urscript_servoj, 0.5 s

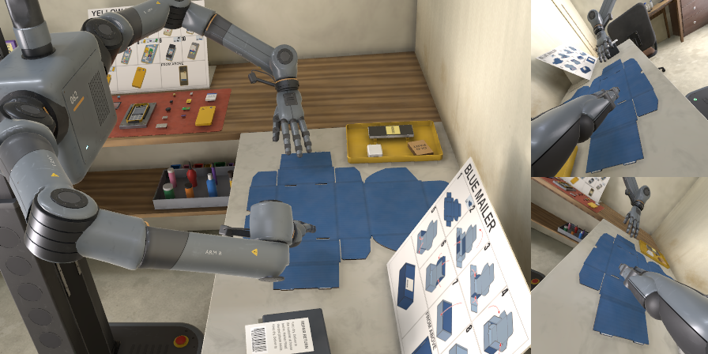R joints 60 73 -84 86 -46 48 104, 533 -201 859, -6 2 -100, 23 97 1, 28, tips 58 103 74, 33 142 97, 6 153 101, -22 144 97. L joints 53 82 -81 85 -39 52 94, 512 293 857, -8 -3 -100, -29 96 -1, 28, tips 57 -103 74, 33 -142 96, 6 -153 102, -22 -144 97. Torso joints 641. Base. Camera 660 -1117 1686, -13 82 -55, 99 9 -10
servoj([1.0539, 1.2730, -1.4710, 1.4929, -0.8005, 0.8343, 1.8121]) # right
rq_move(180) # right
set_thumb([0.058, 0.103, 0.074]) # right
set_index([0.033, 0.142, 0.097]) # right
set_middle([0.006, 0.153, 0.101]) # right
set_ring([-0.022, 0.144, 0.097]) # right
servoj([0.9253, 1.4391, -1.4184, 1.4783, -0.6853, 0.9126, 1.6373]) # left
rq_move(181) # left
set_thumb([0.057, -0.103, 0.074]) # left
set_index([0.033, -0.142, 0.096]) # left
set_middle([0.006, -0.153, 0.102]) # left
set_ring([-0.022, -0.144, 0.097]) # left
set_torso([0.641])
set_base([0.000, 0.000, 0.0000])

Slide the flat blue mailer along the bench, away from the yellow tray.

servoj([1.0041, 1.2345, -1.4780, 1.4641, -0.7998, 0.7929, 1.7724]) # right
set_thumb([0.059, 0.103, 0.074]) # right
servoj([0.8863, 1.3837, -1.4277, 1.4180, -0.6753, 0.8967, 1.5920]) # left
set_index([0.033, -0.142, 0.097]) # left
set_base([0.000, 0.000, 0.0001])
